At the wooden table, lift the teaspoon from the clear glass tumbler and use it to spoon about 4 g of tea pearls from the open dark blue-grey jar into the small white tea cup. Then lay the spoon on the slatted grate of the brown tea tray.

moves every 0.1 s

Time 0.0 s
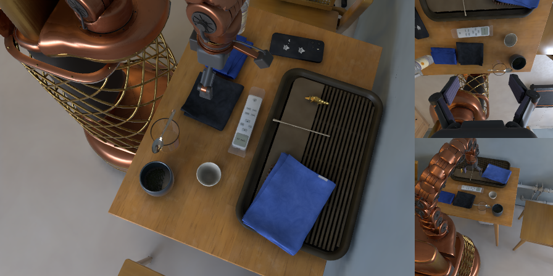C570 R504667346500600500465500406096e458576372

R500500500500500500496
R497503497500502500500
R492507493499504501488
R486513487498507502500
R481518482498510502483
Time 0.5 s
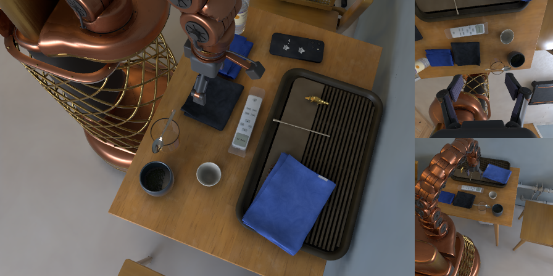C570 R500671342498600498457498410083e458577371

R475524476498514502500
R470528472497516503479
R467530471496517504500
R467530470495517503488
R469531472496516503500
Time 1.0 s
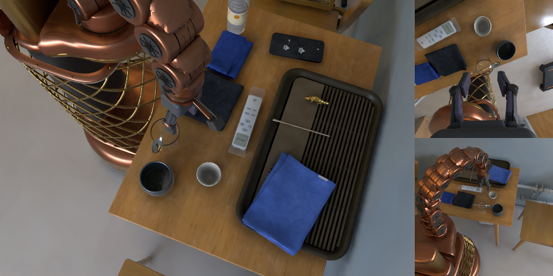C570 R484687327492600494433490427054e457583362

R473531475497513503491
R476531478497511503500
R477532479497510502491
R478533480497510502500
R478532480497509502491
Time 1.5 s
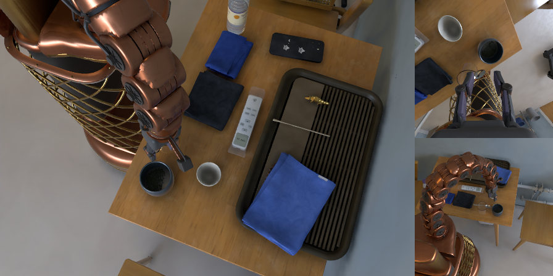C570 R471704315486599493420485442040e458593351

R478532480497509502500
R477533480497510502493
R480531481497509502500
R481529483497508502497
R485522487498506501500
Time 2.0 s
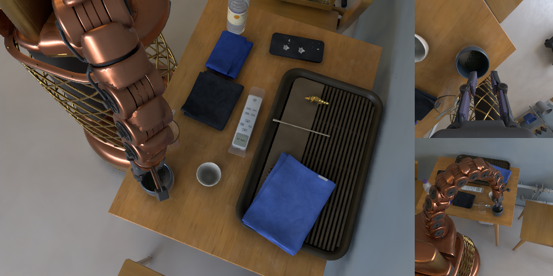C570 R461719305482598493413481456029e459606338

R491513492498504501500
R496507496
R498504498499501500500
R498502499
hold
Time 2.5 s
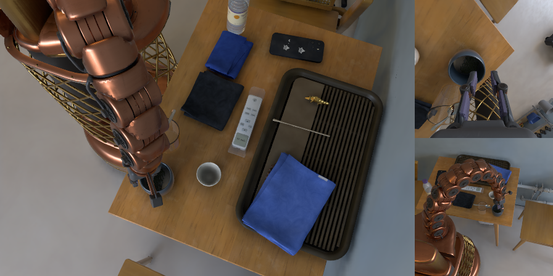C570 R458724303481598492411480460029e459609335

hold
R500501500
R499507500
R497513500
R495519499
R495521498
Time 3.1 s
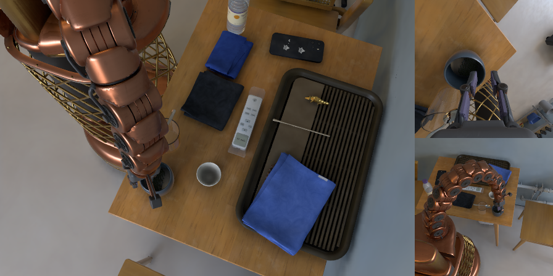C570 R457728303481598492411479460029e460613333

R497518498
R498512500
R498506501
R499502500
hold
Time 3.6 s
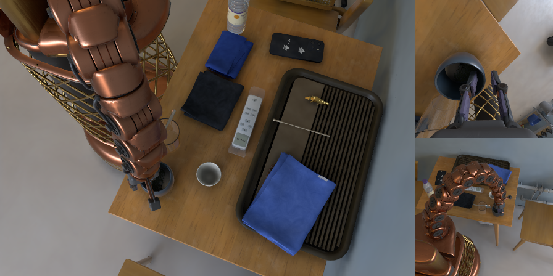C570 R456735302481598492411479460029e461618331

R500500500500500500471
R500500500
hold
hold
hold
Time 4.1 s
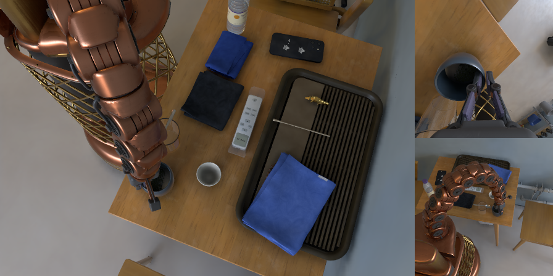C570 R456735302481598492411479460009e461618330

hold
hold
hold
hold
hold
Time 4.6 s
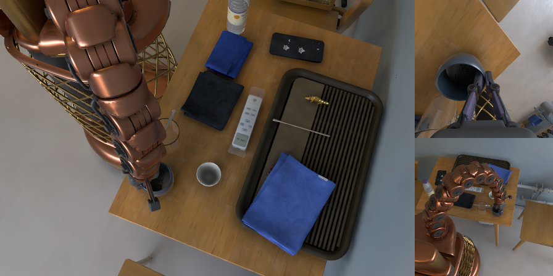C570 R456735302482598492410480460006e460618330

hold
hold
R499496498500500498500
R499492495501500495500
R499492495501499489500
